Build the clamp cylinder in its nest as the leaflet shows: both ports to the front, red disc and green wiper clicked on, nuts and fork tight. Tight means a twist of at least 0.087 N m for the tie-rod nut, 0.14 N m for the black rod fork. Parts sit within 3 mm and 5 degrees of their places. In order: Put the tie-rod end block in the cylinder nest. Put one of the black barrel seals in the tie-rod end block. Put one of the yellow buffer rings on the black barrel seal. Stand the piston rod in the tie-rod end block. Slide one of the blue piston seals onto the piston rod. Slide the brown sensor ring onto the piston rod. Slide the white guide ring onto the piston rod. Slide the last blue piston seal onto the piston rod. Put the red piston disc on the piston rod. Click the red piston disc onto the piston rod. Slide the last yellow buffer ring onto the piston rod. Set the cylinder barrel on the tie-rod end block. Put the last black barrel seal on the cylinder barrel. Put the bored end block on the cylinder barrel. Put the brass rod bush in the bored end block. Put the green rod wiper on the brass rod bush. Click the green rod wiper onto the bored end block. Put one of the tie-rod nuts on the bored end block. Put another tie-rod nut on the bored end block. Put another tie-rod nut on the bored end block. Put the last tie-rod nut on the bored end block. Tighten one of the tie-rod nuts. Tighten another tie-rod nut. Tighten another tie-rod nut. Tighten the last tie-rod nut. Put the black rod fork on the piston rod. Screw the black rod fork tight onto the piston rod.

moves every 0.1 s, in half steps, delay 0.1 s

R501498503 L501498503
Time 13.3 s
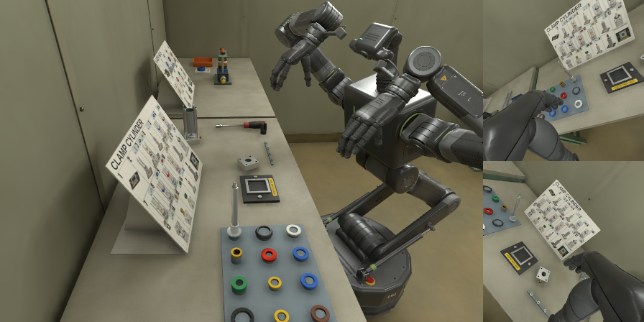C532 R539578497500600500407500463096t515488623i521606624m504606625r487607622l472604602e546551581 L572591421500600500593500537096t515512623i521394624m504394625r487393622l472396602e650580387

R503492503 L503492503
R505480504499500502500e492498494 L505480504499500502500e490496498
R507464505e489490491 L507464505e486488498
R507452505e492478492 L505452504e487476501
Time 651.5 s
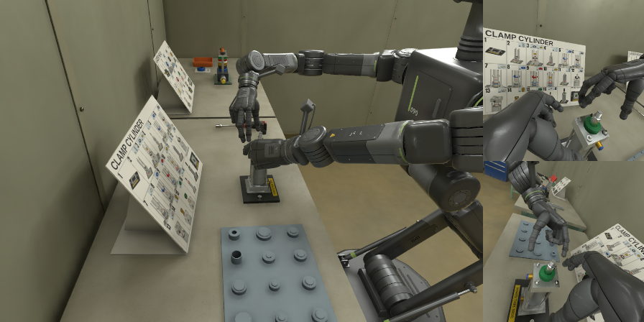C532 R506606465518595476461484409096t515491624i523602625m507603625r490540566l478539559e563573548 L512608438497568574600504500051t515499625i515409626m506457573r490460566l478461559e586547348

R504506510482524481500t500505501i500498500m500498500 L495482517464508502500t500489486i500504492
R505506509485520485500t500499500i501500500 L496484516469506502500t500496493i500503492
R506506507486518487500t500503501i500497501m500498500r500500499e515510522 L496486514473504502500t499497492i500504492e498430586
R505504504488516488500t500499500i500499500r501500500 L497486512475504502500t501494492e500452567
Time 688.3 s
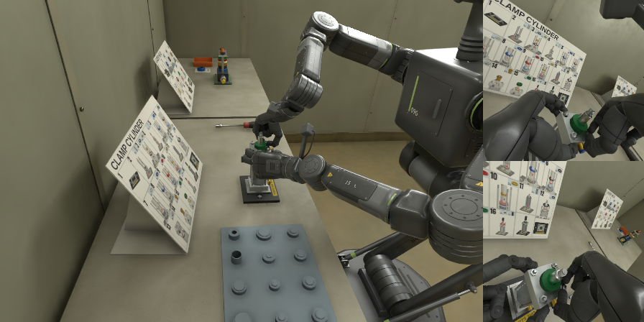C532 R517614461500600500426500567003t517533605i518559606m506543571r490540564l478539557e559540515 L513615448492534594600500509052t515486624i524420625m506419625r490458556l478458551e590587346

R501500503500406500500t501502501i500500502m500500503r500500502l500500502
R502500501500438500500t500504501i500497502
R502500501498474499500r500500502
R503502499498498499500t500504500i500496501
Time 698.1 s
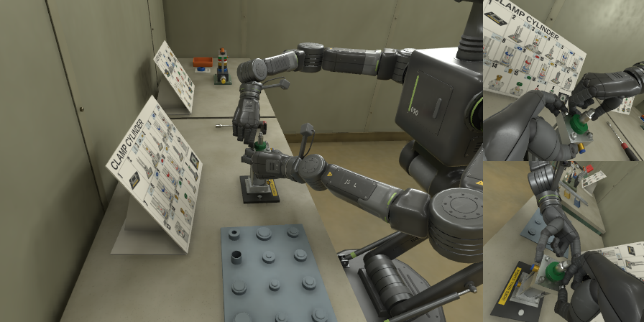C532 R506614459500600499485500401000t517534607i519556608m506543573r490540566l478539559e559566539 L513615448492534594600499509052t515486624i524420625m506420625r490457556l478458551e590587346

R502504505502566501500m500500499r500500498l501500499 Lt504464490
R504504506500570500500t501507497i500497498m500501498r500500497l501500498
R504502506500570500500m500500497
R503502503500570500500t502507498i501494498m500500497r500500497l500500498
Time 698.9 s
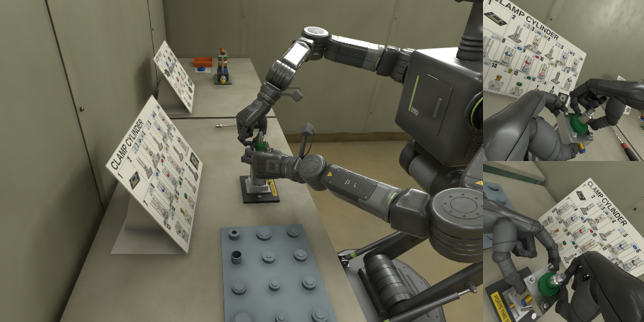C532 R506614459501600500413501451000t516536606i519556608m506544569r491540562l479540556e561554543 L513615448492534594600499509052t516486624i525420625m506420625r490457556l478458551e590587346

Rt500498500i500501500
R503502503500500500500t500497501i500502500l500500501
R503502503500478500500t500497501i500503500
R502502501500446500500t500498500
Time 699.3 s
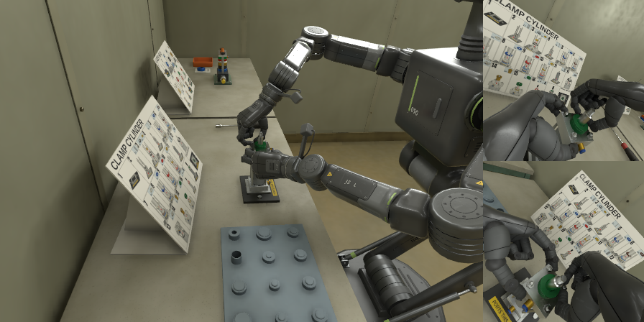C532 R506614459501600500410501455002t516534606i519557607m506544571r491540563l479540557e561554542 L513615448492534594600499509052t516486624i525420625m506420625r490457556l478458551e590587346

R499502502500426500500i499502501
R499500502500420500500i499502501
R500500500500418500500
R503502499498414499500t500501500e489558480
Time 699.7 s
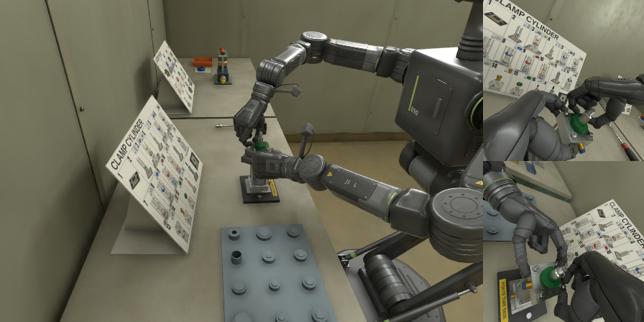C532 R506614459501600501442501418004t516532606i518559607m506544571r491540563l479540557e562558545 L513615448492535594600499509052t516486624i525420625m506420625r490457556l478458551e590587346

R503502499498412499500i499502502
R503502499498438499500
R504502500498470499500
L503498503
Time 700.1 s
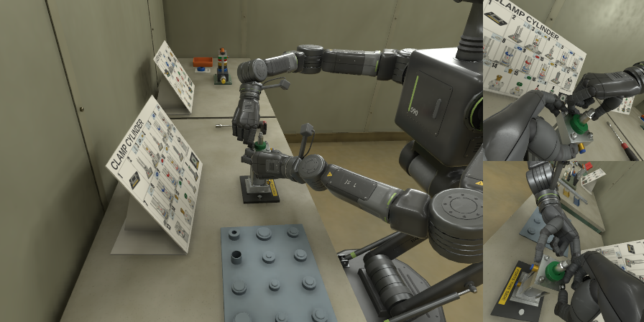C532 R505614459500600500488500401003t516533606i518560607m506544571r491540563l479540557e559567539 L513615448492534594600499509052t516487624i525420625m506420625r490457556l478458551e590587346

hold
R504502502
Rt501504501i500497501m500500503r499500503l500499503
Ri500496501
Rm500500503l500500502
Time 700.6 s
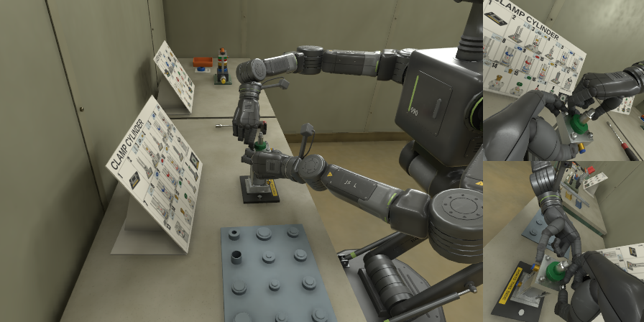C532 R506614459501600499489499401002t517535606i518559608m506543572r490540564l479539559e559568539 L513615448492534594600499509052t516486624i525420625m506420625r490457556l478458551e590587346

R503502503502506501500t501498500i501495500
R501504503502518501500i501495500
R503504503503542499500t501503498i500497498m500500499r500500499l500500499
R504504506503560499500t501505497m500500498r500500498l500500498
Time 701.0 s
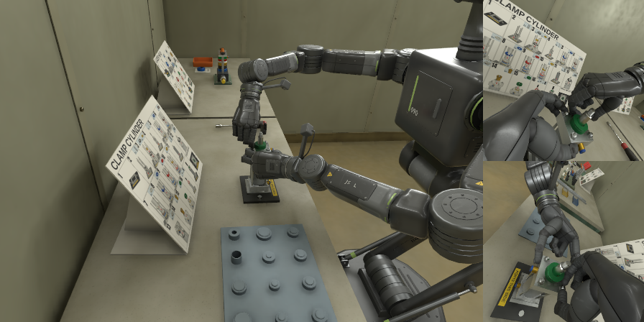C532 R506614458500600500481500402001t517533607i519555608m506543574r490540566l479539560e559567540 L513615448492534594600499509052t516486624i525420625m506420625r490457556l478458551e590587346

R503504508502570501500t501507497i500497498m500500497
R502502505500562500500m500500497r500501498l501500498
R503502503500536500500t502506498i501494498m500500497r500501498l501501498e504478506
Rt502507497i501493497r500501498
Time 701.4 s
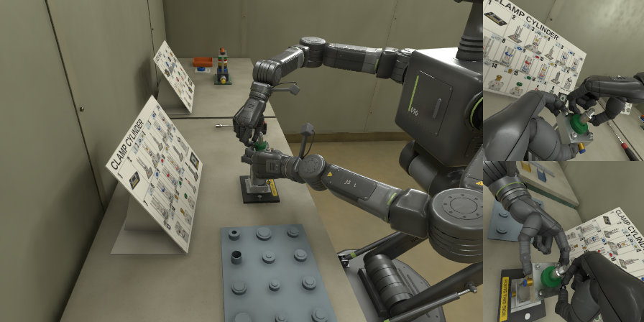C532 R506614459501600500443500418000t516535606i519556607m506544571r490540564l479539557e561562545 L513615448492534594600499509052t516486624i525420625m506420625r490457556l478458551e590587346

hold
R503502503500502500500t503508496i502492496m500500498r500501498l500500498
hold
Rt503510496i502491496r500500498
R503502503500502500500
R503504503502522501500t502511495i501490495m500500499r500500499l500500499
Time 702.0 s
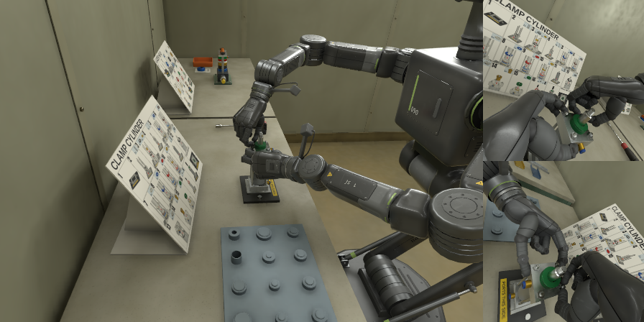C532 R506614459501600500441500419000t517535606i520556608m506544568r490541561l479540555e562561545 L513615448492534594600499509052t516486624i525420625m506420625r490457556l478458551e590587346

R505504504503548499500
R506504502503566499500t502512494i500489493m500501498r500501499
R506504502500570500500
R503504503499550502500t505513494i501488493r500501498l500501499
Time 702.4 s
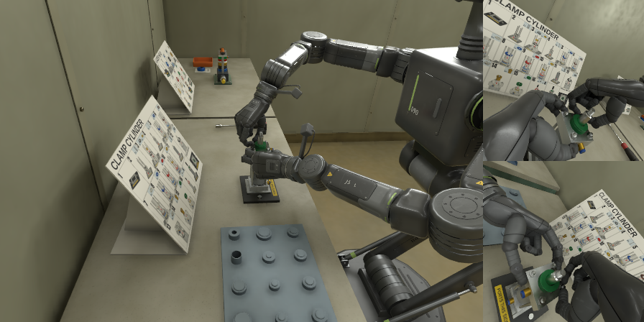C532 R506614459501600500421501438000t515535606i520556608m506544567r490541560l478540554e562557544 L513615448492534594600499509052t516486624i525420625m506420625r490457556l478458551e590587346

hold
Rt505514493i503487492m500500499
R504502502
hold
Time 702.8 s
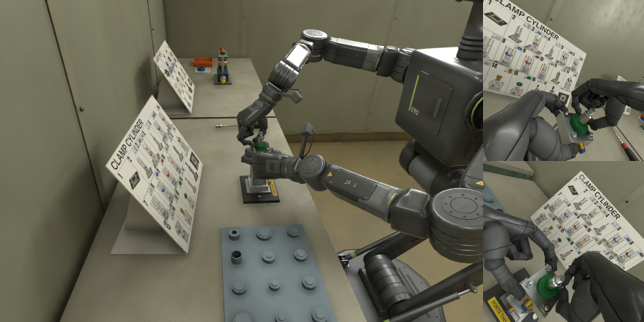C532 R506614460500600500410500456000t516536606i519556608m506545566r490542558l478541553e561556543 L513615448492534594600499509052t516486624i525420625m506420625r490457556l478458551e590587346

Rt503509496i502491495l500500499
R504502500501502498500t500502499i500498499l500500499
Rt500499500i500501500m500500501l500500501
Rt500498500i500502500l500500501
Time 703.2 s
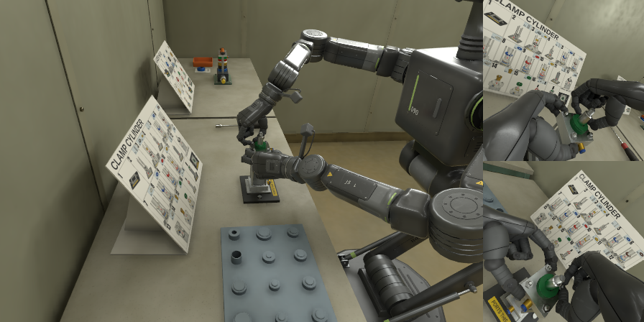C532 R506614460501600500410501457000t516536606i519556608m506545565r490542558l478541552e561556542 L513615448492534594600499509052t516486624i525420625m506420625r490457556l478458551e590587346

R504502502500488500500t500497501i499502500
R502502501500456500500t500497501i499503500e506506516
R502502501500430500500t500498500i499503501
R499502502499418502500
